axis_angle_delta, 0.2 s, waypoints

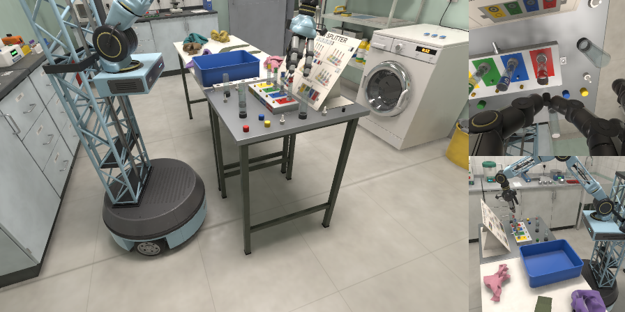R 761 -99 986, -25 -9 -96, 9 -99 7, 7, tips 0 -16 175, 30 95 176, 0 14 177, -30 102 173. Base. Camera 518 -1096 1290, -1 80 -60, 100 -3 -5

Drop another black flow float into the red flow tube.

position: 0.8 0.6 -1.6; rotation: 0.64 0.39 0.66 0.3; gripper: 0.0; thumb: 0.0 0.8 -0.3; index: 0.0 0.0 0.0; middle: 0.0 -1.1 -0.4; ring: 0.0 -0.5 0.2
base: 0.0 0.0 0.0
